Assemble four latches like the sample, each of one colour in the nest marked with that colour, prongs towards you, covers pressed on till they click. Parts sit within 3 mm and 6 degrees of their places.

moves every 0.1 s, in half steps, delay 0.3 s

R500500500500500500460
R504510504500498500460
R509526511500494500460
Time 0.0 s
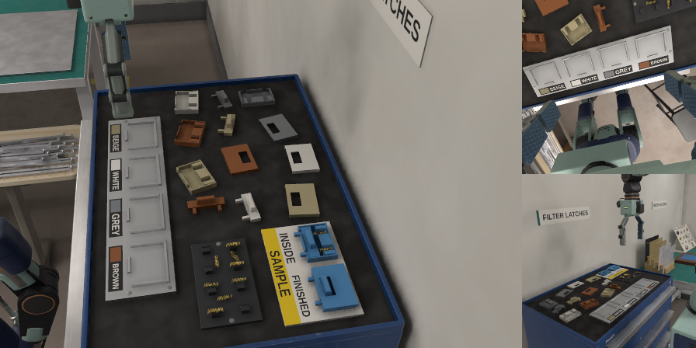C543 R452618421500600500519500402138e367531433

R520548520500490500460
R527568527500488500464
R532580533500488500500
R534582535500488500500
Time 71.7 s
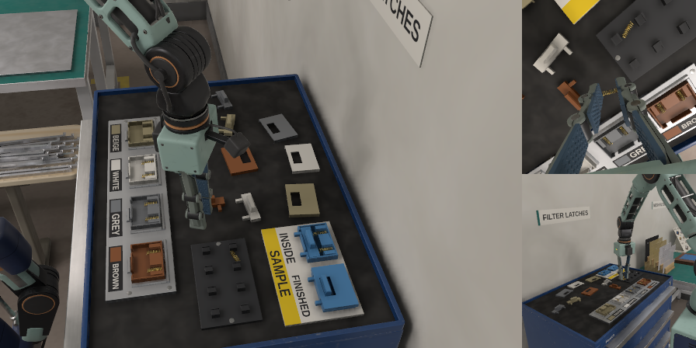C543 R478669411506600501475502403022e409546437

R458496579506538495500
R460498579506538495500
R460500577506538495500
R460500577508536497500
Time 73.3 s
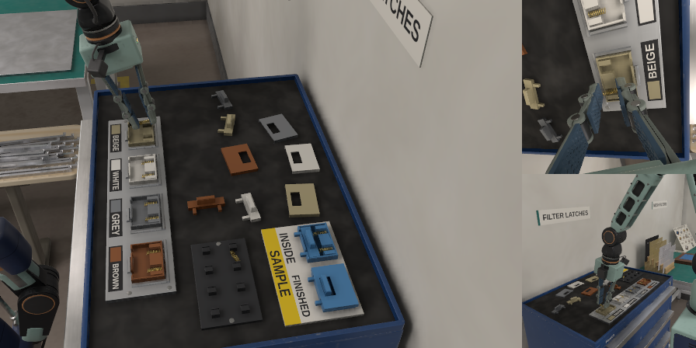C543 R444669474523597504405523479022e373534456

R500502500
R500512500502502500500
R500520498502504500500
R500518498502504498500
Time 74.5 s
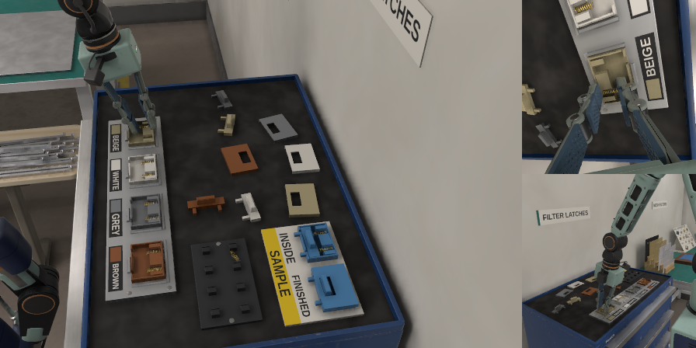C543 R444673474524597505404524484027e376535458

R504500502
hold
hold
hold
R498486498
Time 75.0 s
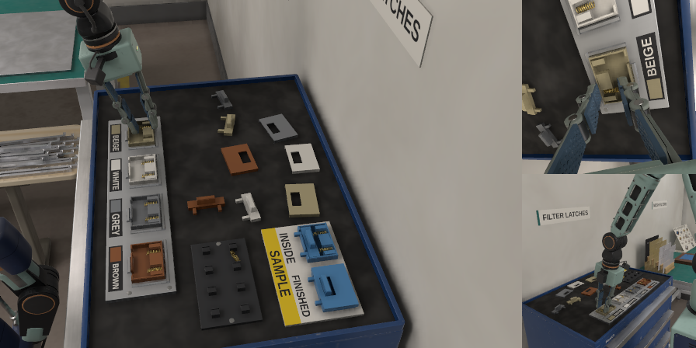C543 R444673474523597505404524484027e376535458

R495472494500500500540
R504470481498500504540
R518478462499500508540
R537488436497500512535e528504497
R547496414498500514500e545512507
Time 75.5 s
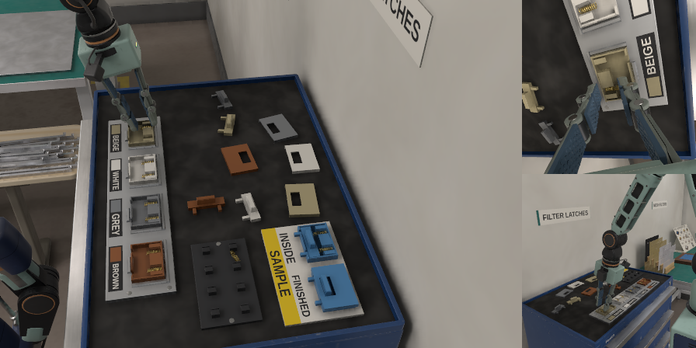C543 R444670474524597505404524484028e374534456

R552500406498498514500
R552502404497498512500
R552500404495500513500
R552500404495500513500
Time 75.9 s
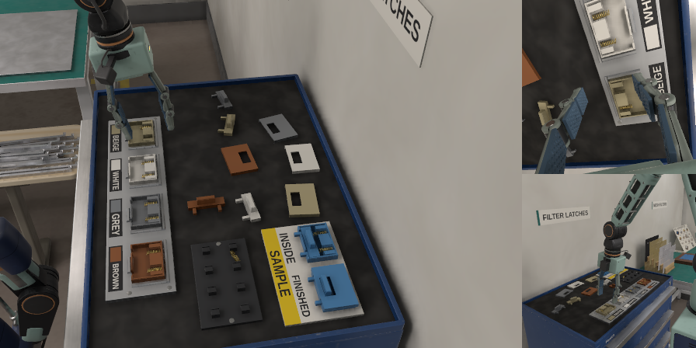C543 R451667461515599504403516484070e379535454

R552500404495500513500
R552502404496500515500
R552502406498500514500
R552502406497498512500
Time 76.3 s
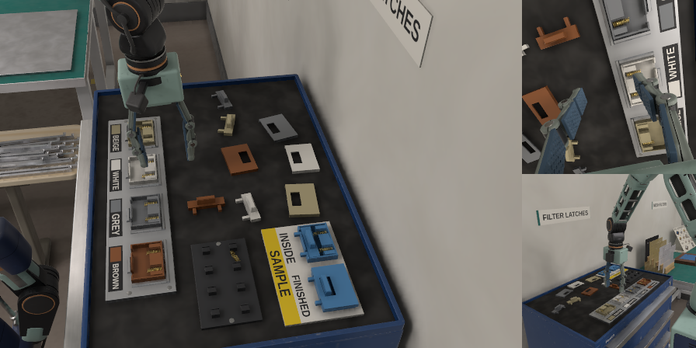C543 R462667441505600502402505482070e393540454

R552500404495498513500
R552500404495500513500
R552506408495500513500
R547510414497500510500
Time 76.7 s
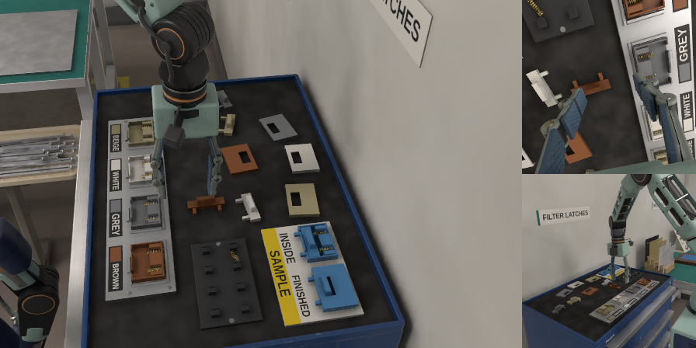C543 R474667420494600500402494482070e411550450

R535512434497500508500
R525510453497500506500
R514506478498498504500
hold
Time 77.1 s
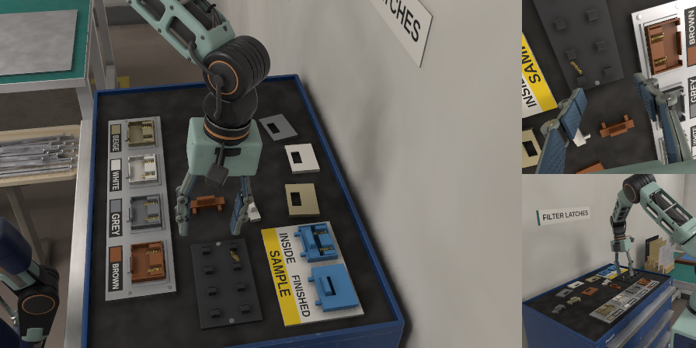C543 R485668400484599498403484482070e426563441

R500500500
hold
hold
R500504500
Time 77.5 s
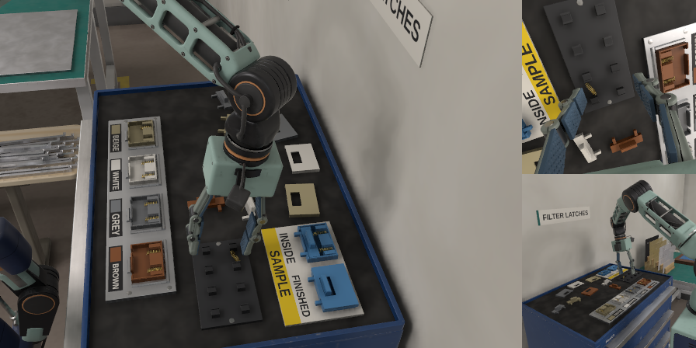C543 R488669394480598497404479481070e431570437

R500508502
R500514502
R500516500
R500512500
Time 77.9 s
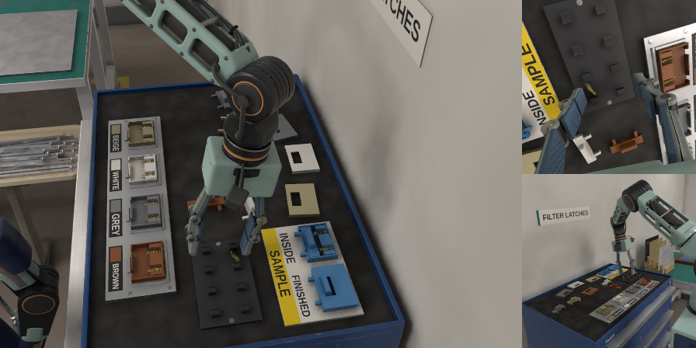C543 R488670394480598497404480481070e431569437

hold
R496502498
R492500499
R490500497
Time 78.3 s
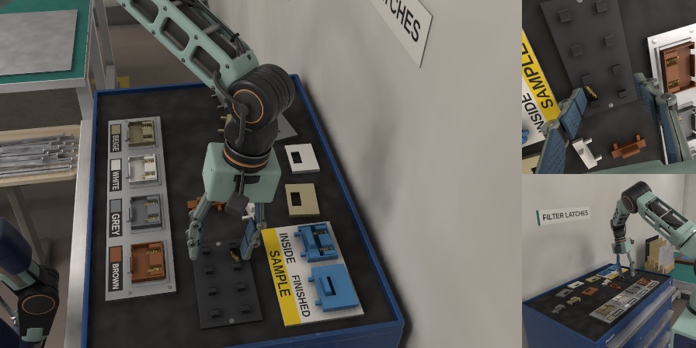C543 R488673394480598497404480481070e432571437

R490500497
R488500497
R488500497
R488500499
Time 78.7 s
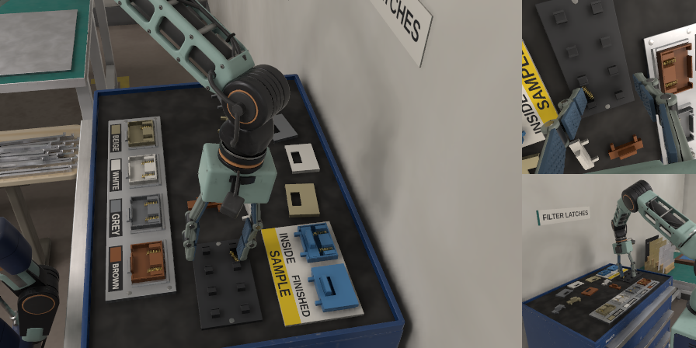C543 R486673393480598497404480481070e431570437

R490500499
R492500499
R492500499
R494500499
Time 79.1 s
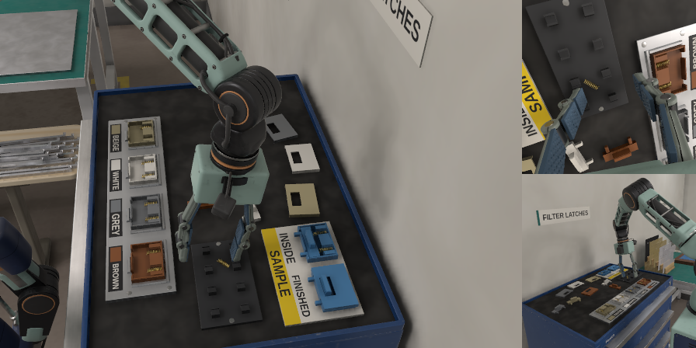C543 R484673393480598497404480481070e430568437

hold
hold
hold
R502486500
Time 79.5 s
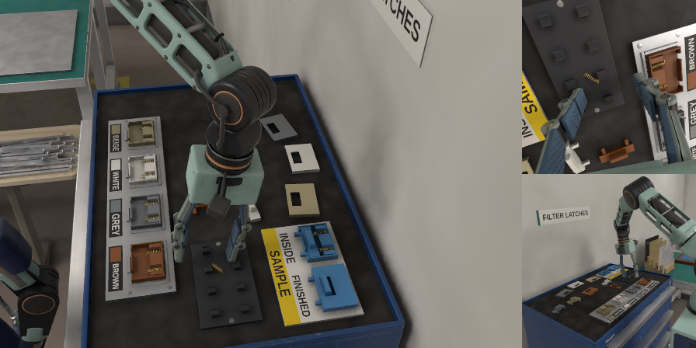C543 R482673393480598497404480481070e429567438

R504476502500502500462
R504480500498512498500
R504494500498520496500
R504500498498528496500e503506510
R506500495496532496500
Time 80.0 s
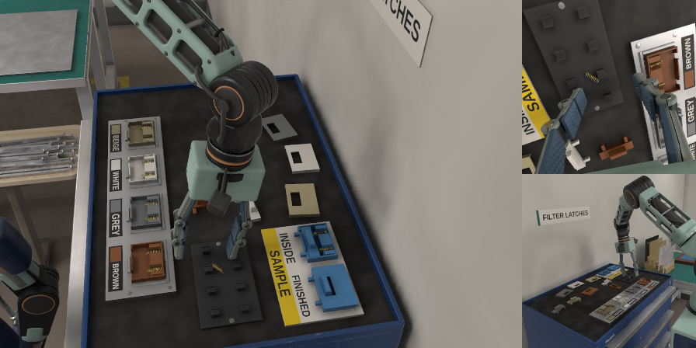C543 R483670393480598497404480482070e429566438

R506500495496534496500
R506500495495534494500
R504500496495534494500
R504500498497534494500
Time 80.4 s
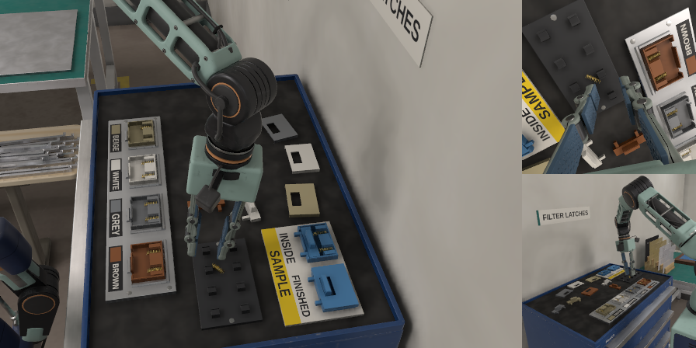C543 R484669392482598498402482502032e429567439

R506502495497534492500
R505502493497534492500
R506500495497534492500
R506498495497534492500
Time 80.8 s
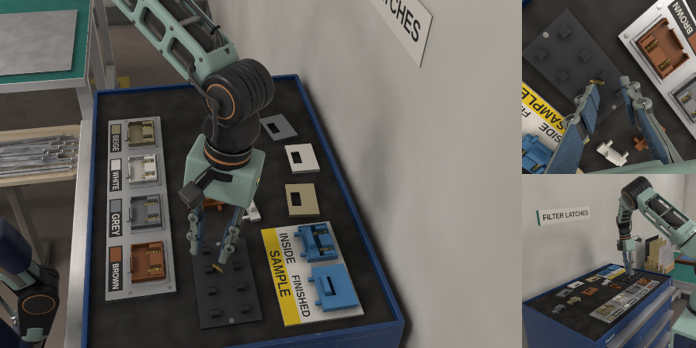C543 R485669391486599499405486527032e429567440

R506500495497534492500
R504500496497532492500
R506500497499532492500
R506500497499532492500
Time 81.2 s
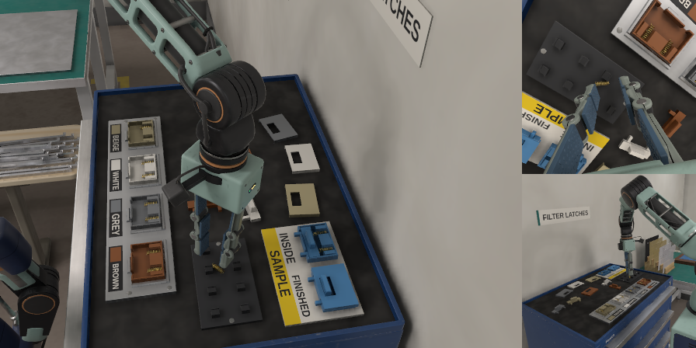C543 R486669390491600500414492551032e429566441

R504504496499528492500
R502508498499520494500
R500508500500512498500
R502504500
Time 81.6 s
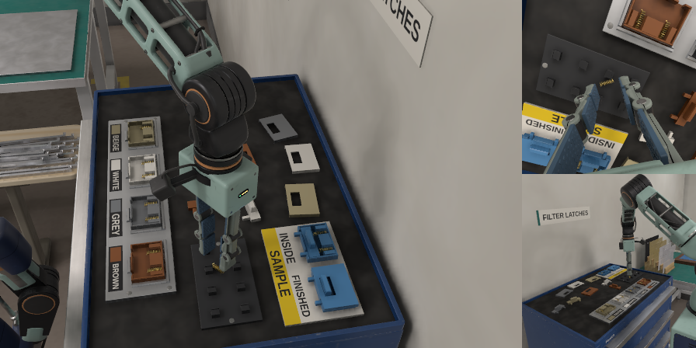C543 R487669389497600501430498571032e428565442

hold
hold
R500506502
R500512502
